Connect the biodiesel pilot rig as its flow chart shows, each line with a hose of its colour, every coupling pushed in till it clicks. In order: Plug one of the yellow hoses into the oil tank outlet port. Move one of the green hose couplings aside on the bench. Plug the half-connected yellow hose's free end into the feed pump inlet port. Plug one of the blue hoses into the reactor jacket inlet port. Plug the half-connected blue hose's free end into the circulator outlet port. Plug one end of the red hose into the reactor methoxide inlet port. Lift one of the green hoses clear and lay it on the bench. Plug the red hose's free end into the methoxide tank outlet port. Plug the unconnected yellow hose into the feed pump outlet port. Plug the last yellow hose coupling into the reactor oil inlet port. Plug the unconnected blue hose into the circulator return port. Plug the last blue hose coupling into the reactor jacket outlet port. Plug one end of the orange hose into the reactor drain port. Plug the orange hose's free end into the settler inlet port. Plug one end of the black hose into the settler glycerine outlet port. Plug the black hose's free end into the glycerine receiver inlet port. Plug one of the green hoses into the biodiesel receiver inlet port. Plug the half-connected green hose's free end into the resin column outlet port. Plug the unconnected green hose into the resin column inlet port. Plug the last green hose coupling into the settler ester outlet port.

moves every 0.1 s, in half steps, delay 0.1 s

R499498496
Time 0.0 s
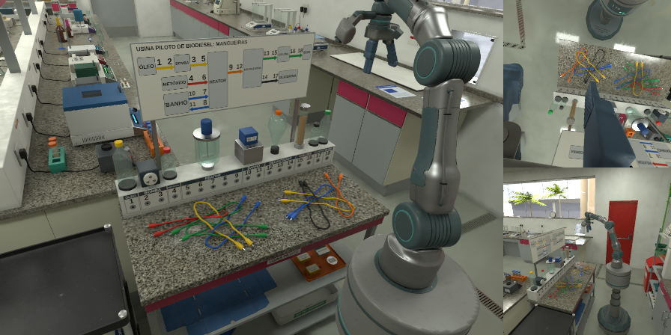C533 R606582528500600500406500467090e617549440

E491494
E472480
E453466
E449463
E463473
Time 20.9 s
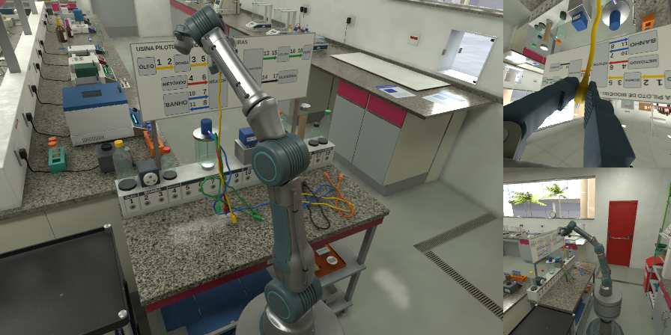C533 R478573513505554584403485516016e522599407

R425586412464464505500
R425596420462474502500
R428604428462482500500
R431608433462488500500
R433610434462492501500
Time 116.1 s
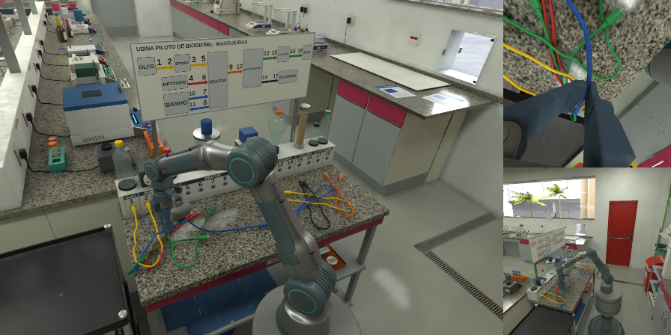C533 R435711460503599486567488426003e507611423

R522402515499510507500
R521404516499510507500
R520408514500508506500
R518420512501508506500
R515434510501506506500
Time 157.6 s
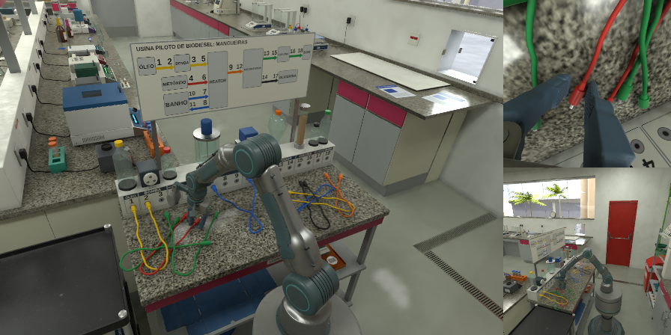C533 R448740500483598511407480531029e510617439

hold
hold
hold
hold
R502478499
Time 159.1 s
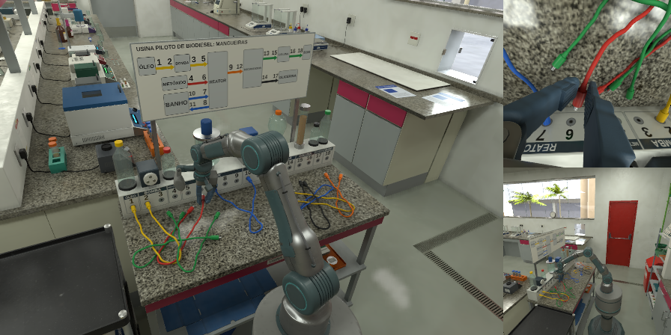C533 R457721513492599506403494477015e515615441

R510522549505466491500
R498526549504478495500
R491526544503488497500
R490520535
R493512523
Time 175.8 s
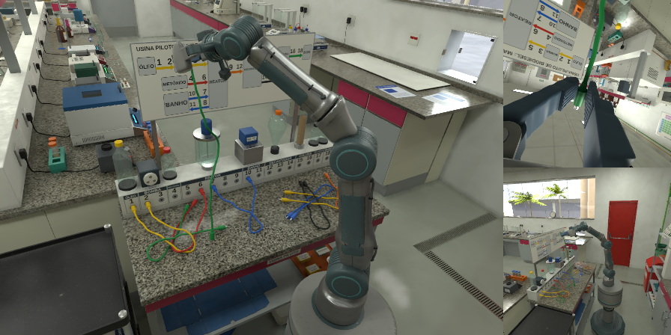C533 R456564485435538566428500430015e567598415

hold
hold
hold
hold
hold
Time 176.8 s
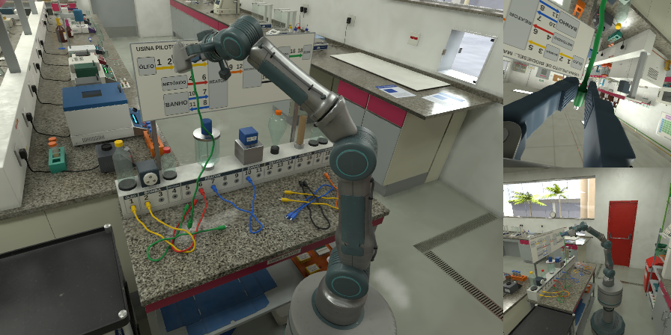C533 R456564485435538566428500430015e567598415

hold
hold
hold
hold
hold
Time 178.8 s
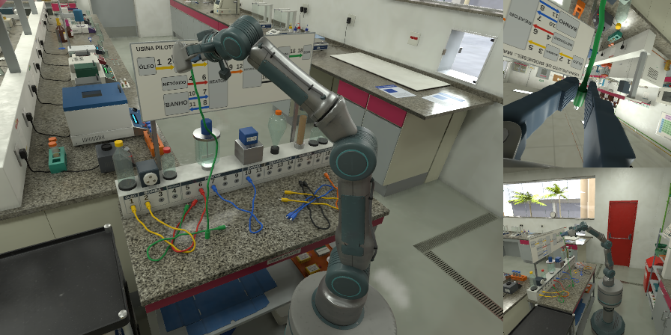C533 R456564485435538566428500430015e567598415

hold
hold
hold
hold
hold
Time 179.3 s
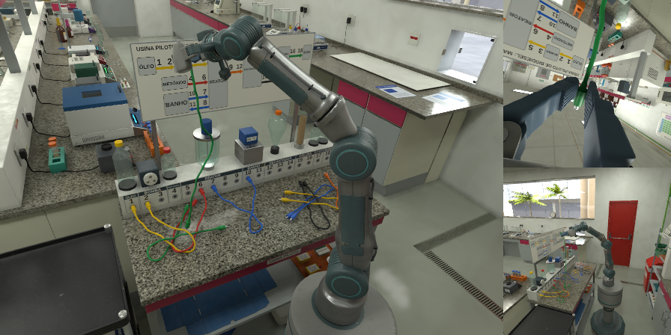C533 R456564485435538566428500430015e567598415

hold
hold
hold
hold
hold
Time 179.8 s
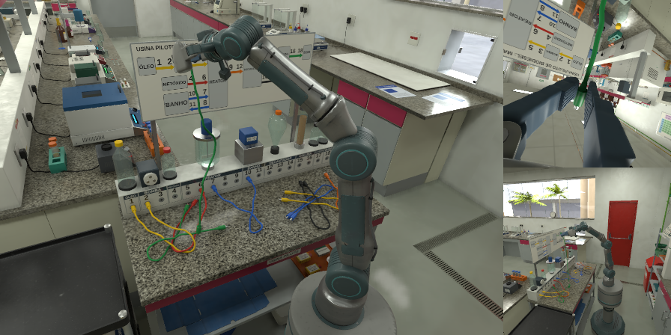C533 R456564485435538566428500430015e567598415

hold
hold
hold
hold
hold
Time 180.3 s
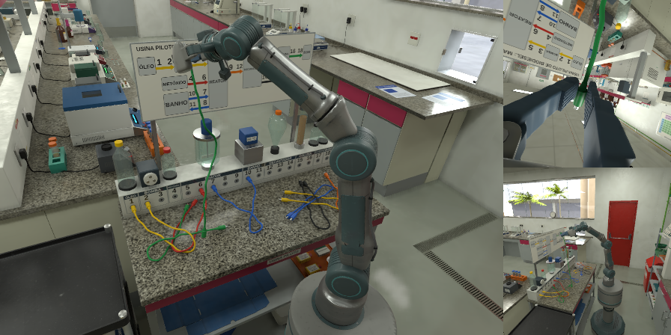C533 R456564485435538566428500430015e567598415

hold
hold
hold
hold
hold
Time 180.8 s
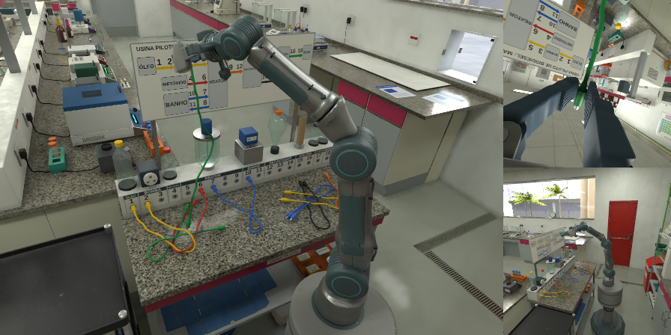C533 R456564485435538566428500430015e567598415

hold
hold
hold
hold
hold
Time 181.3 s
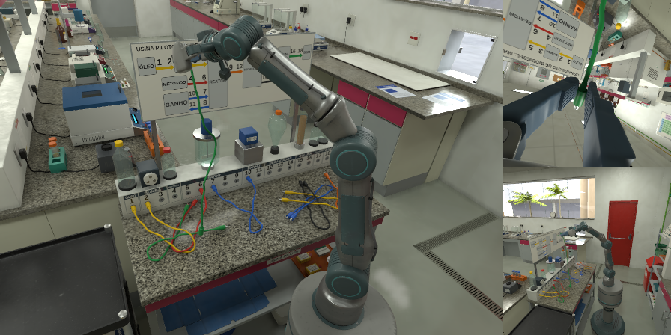C533 R456564485435538566428500430015e567598415

hold
hold
hold
hold
hold
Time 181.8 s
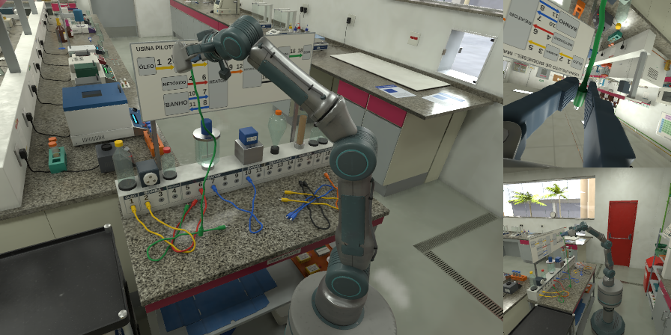C533 R456564485435538566428500430015e567598415

hold
hold
hold
hold
hold
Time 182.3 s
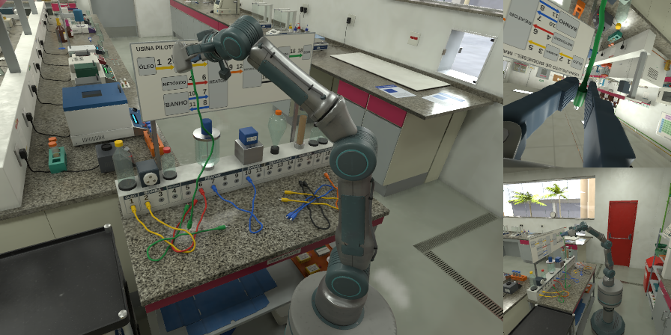C533 R456564485435538566428500430015e567598415

hold
hold
R524496502500502500500
R548498506500504500500
R579496511499508499500
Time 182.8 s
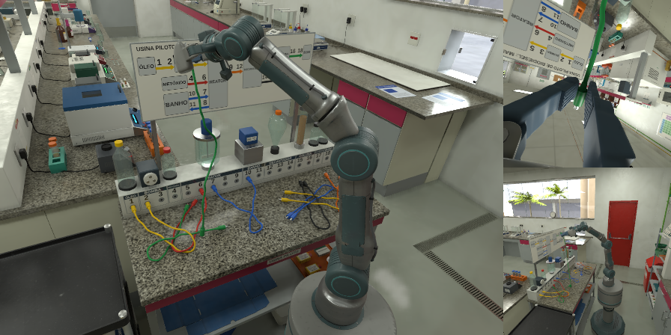C533 R458564485436538567428500431015e568597415

R598496515499510499500
R605498517497512497500
R608500518497512497500
R606498519497512497500
R607498520498512499500
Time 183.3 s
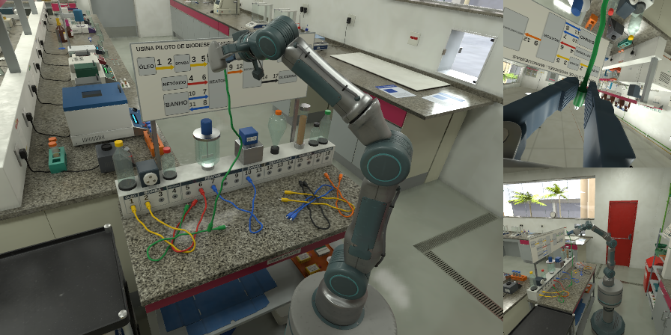C533 R483565490442539572422500437015e584596409

R607498518497512497500
R608498518497514498500
R607498517498514496500
R608500517500512497500
R607500517498512499500
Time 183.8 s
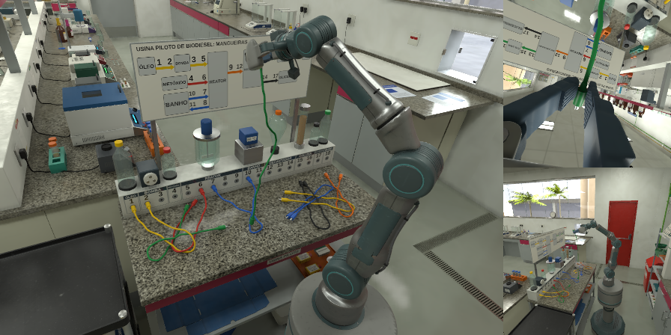C533 R509565495450541576416500445015e596598399

R608502519497512498500
R606506519495512497500
R606510522496512495500
R603516522496510495500
R599524523493506496500
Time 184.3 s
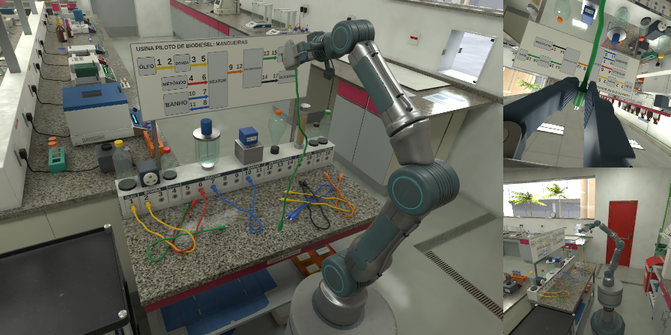C533 R536567500457544579412500452015e596600386

R590532524493504496500
R578536523493502496500
R566542521492500494500
R552548516490496493500
R530556507490488493500
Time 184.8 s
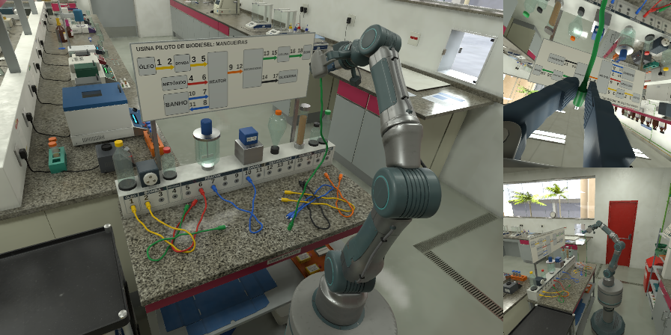C533 R556576505459550576412500453015e584600381

R507562495490482494500
R480562483490476494500
R460562474490474494500
R443572467490468490500
R434582461489462489500
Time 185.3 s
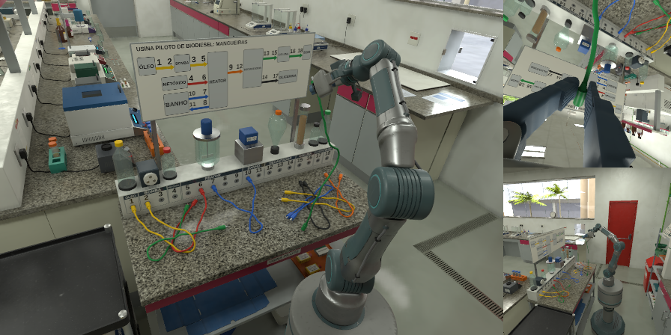C533 R553592503449558563422500437015e581600381

R428588458488458489500
R427588456487458490500
R427588457490460488500
R428588456489462485500
R429586455489462486500
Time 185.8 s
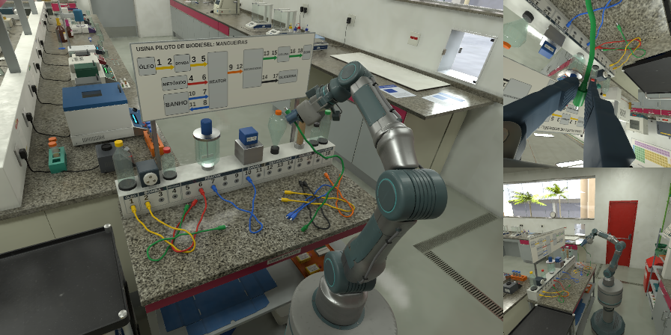C533 R534615493438569538449501414015e587601380

R429586456491464487500
R429586456491466486500
R430586452492468486500
R432586453493470485500
R431586452494472485500
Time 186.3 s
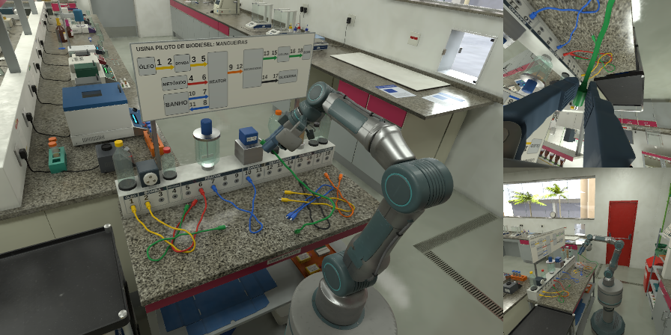C533 R516638481440579514477499403015e593599387

R430588452494472483500
R429588449495472483500
R425592446496472482500
R424592447495472482500
R423594448496472482500
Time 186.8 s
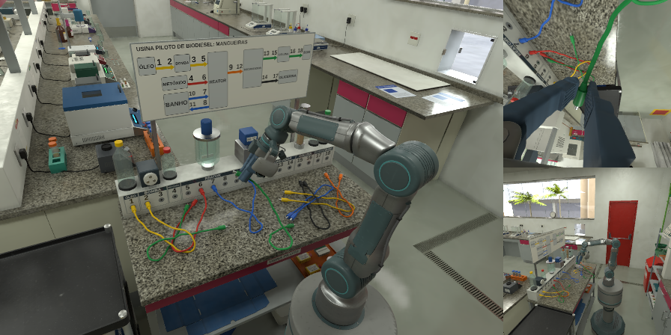C533 R498662469452588497501497400015e592597399

R423594446496474482500
R424592444499476484500
R426590445498478484500
R425590448499480484500
R428586451499482484500
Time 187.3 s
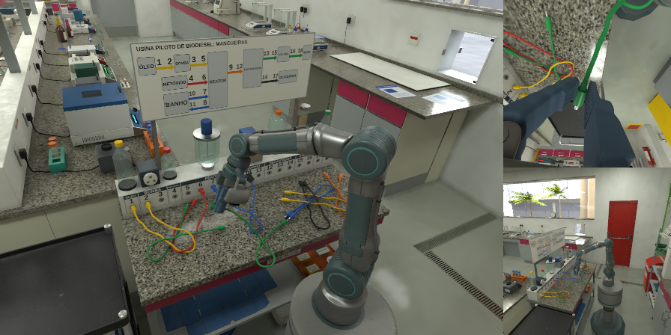C533 R478686455469594486522492403015e576597415

R454554467500488490500
R483518485
R502496499499500502500
hold
hold
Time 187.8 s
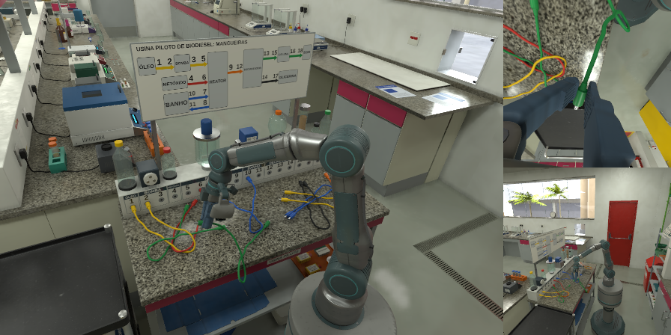C533 R470696450476596484528491404015e563599420

hold
R500498500
R500498500
hold
hold
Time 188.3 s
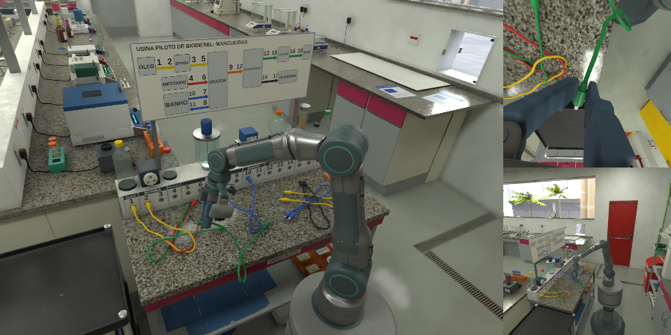C533 R469696450476596484528490404015e562599420

hold
R471534477500494492500
R440570456500488485500
R420594445499486481500
R423588446499488483500
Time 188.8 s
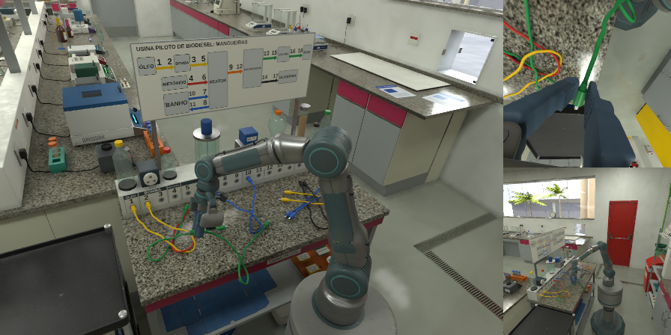C533 R461706445484597482532488406015e553602423

R428586445500488483500
R430584446499488485500
R436582455500490489500
R444574463499492491500
R458564472
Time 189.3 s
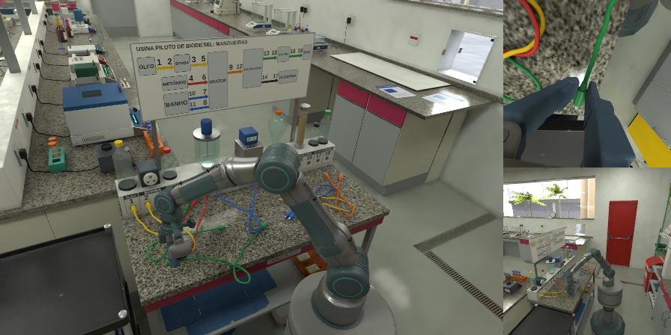C533 R443728433501598482539483410015e524616425

R469554481
R481540489
R487526494
R493512497
hold
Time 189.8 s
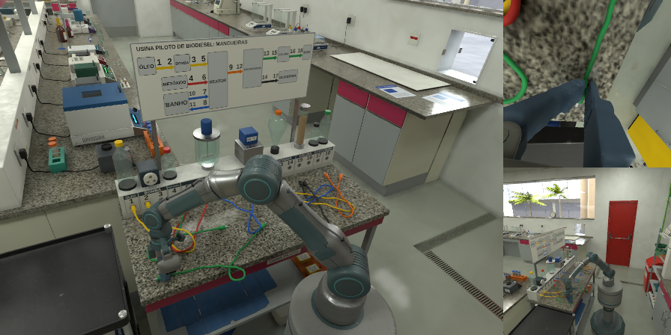C533 R436739429502598481540482410000e513626424

hold
R501498498
hold
hold
hold
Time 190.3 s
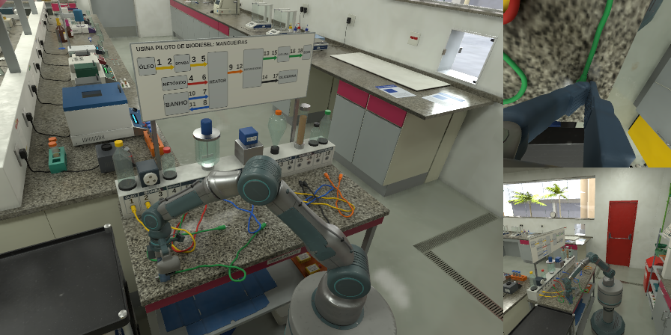C533 R435739429502598481540482410000e513626424

hold
R504498495500500500536
R506496492
hold
hold
hold
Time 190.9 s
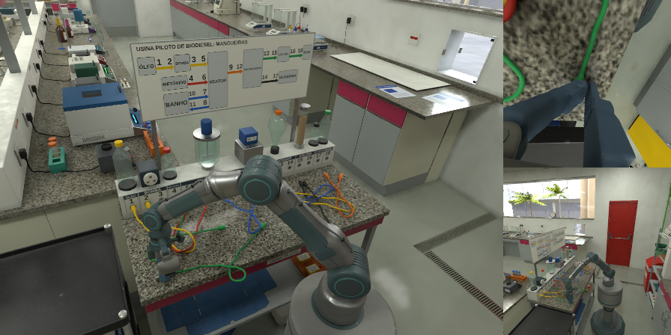C533 R436738428502598482540482410008e513625424

hold
hold
R506500496
hold
hold
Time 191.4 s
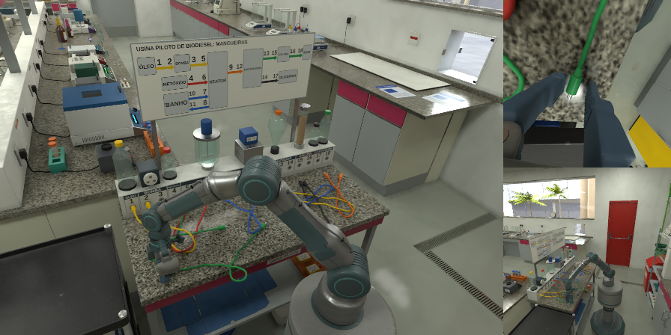C533 R435740428502598482540483410036e513626423

hold
hold
R503476499
R502454501500502500500
R497438507501510503500
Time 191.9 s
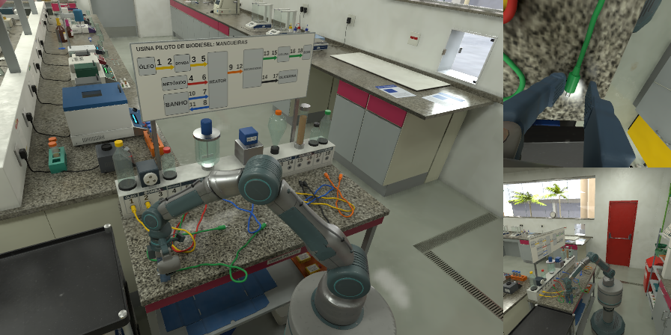C533 R436737428502598481540482410036e514625424

R494440517503520503500
R486446533507536505500
R480454546509550505500
R477456556511562505500
R477456559513566505500
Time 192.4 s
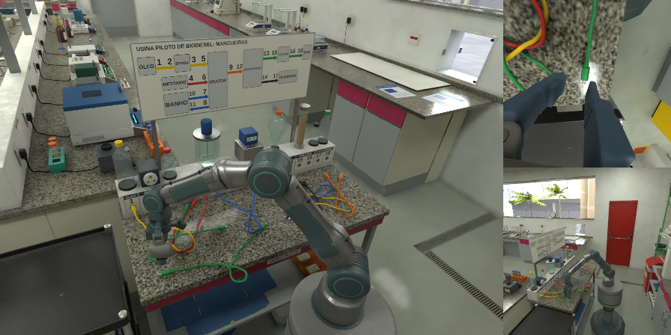C533 R432724436494599487512487402036e519620424

R478458557514564503500
R481462553512556501500
R485470543510546500500
R488474534508538500500
R493480524506528500500
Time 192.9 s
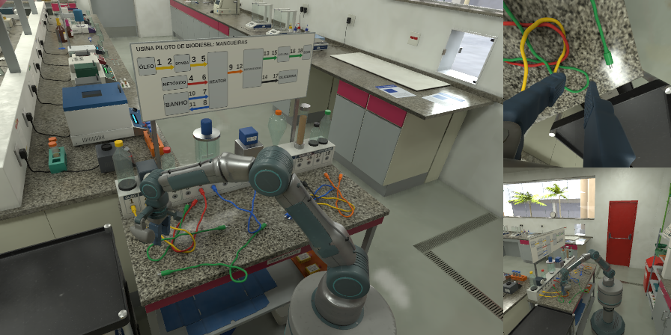C533 R427715449490600501463497407036e520620426

R496484517504518500500
R499492507503510501500
hold
hold
hold
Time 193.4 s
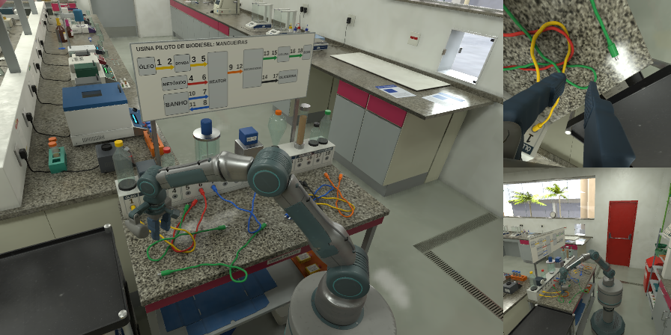C533 R426713453491599505452499413036e519621426

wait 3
R504496498
hold
R504496498
hold
hold
R501500502500488500488
R498506505497474499500
R496512511496458500500
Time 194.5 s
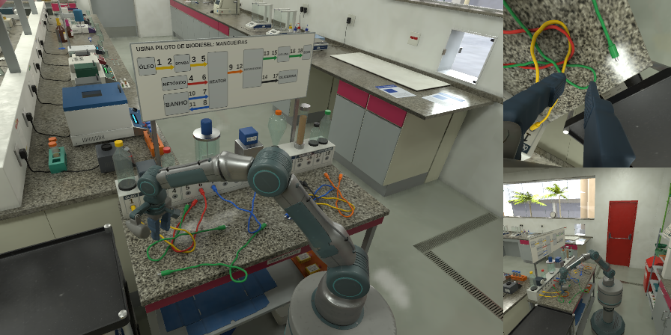C533 R426713453490599504457499410035e519620426

R495518513493444499500
R492520515491434499500
R491522516491430498500
R492522517492430497500
R493522518492430496500
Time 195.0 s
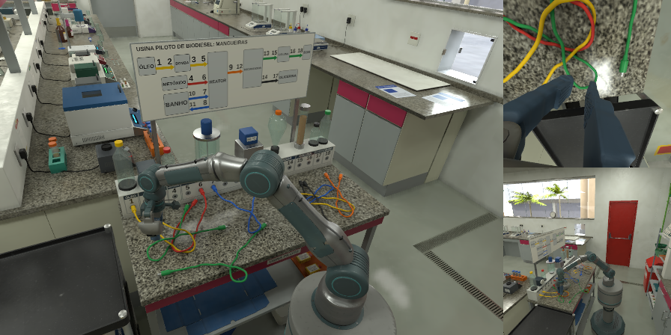C533 R423718457493599492509493401024e515626432

R495522517493430495500
R495522517493432494500
R495518515494440493500
R497518512497450493500
R500522510498460496500
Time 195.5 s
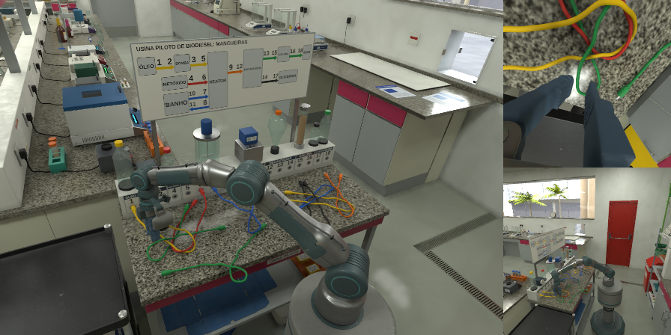C533 R421724461504599485559486420024e505639438

R499530507498468496500
R501544504499480499500
R501552502500492500500
R504544499500498500500
R503530500
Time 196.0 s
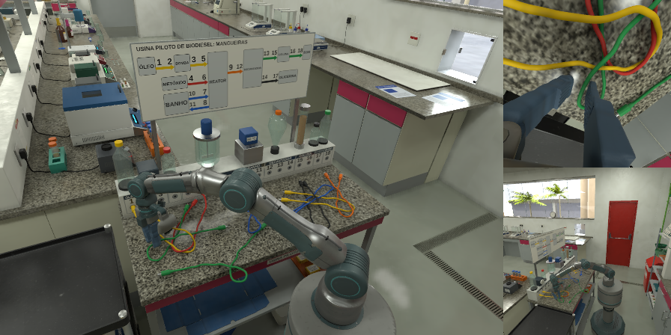C533 R420735463510598485576483437024e500647440

R502516499
hold
hold
hold
hold
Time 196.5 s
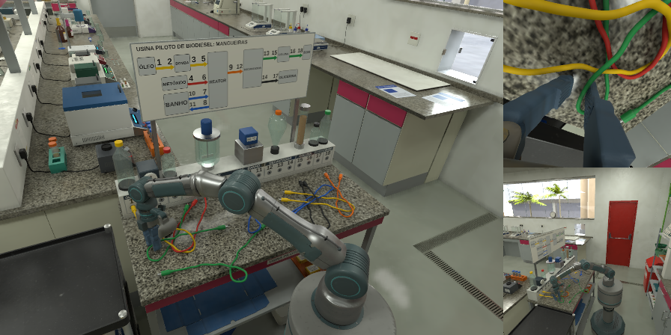C533 R420738463510598485576482437024e499649440

R498498504500500500476
R495500507
R495500507
hold
R502496499
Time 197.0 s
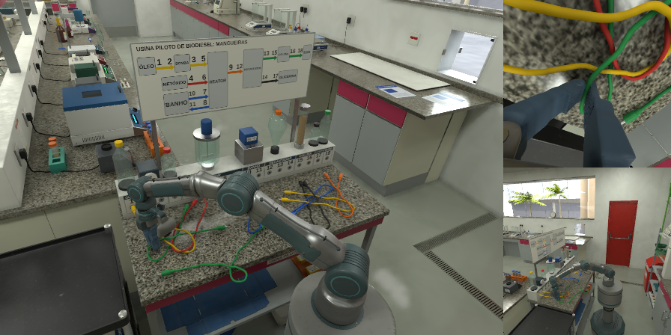C533 R419739464511598485576482437005e498651441

hold
hold
hold
R499476493499504506500
R499454486499510508500
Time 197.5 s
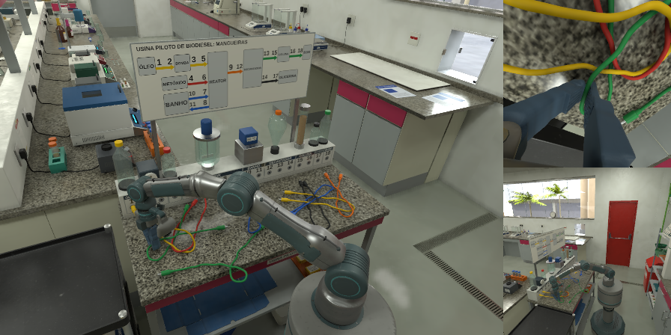C533 R419739464510598485576482437005e498652441

R498432478497514513500
R495424476495516512500
R491418473495516513500
R492418472496518513500
R491418472497518514500
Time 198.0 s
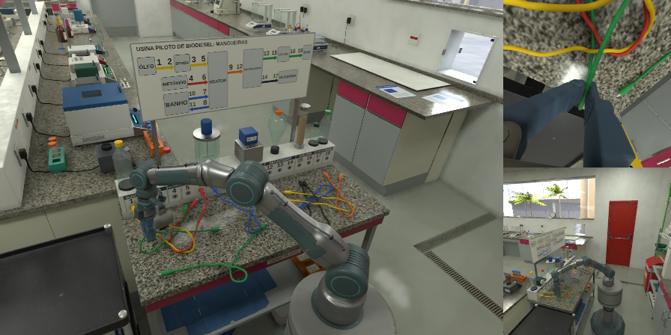C533 R417721458498598482568488428005e505640438

R490416472495518514500
R488414471495518515500
R487410469496518515500
R484402465496520515500
R484396464496522517500
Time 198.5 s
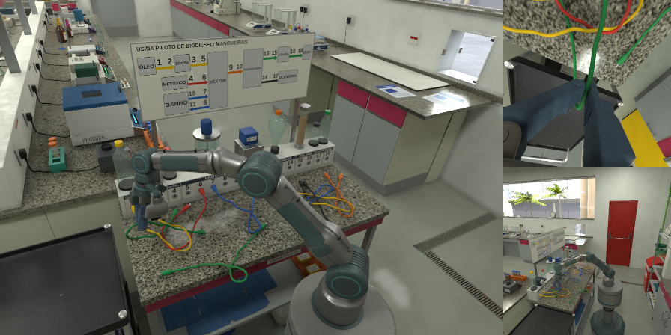C533 R414700451482596480556494418005e513628433

R483396463497522519500
R485400466499520518500
R485408469499518515500
R488424474498516513500
R494454484500510509500
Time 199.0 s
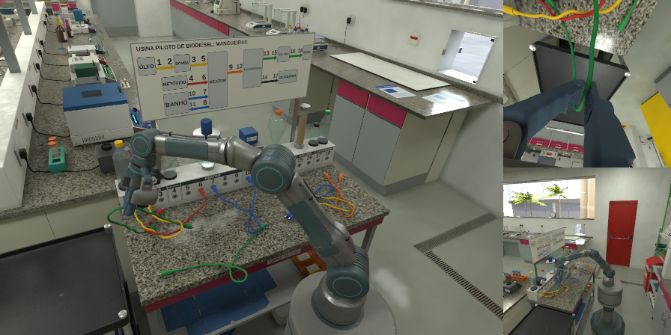C533 R409675443466592483541499409005e522619427

R501480494
hold
hold
hold
hold
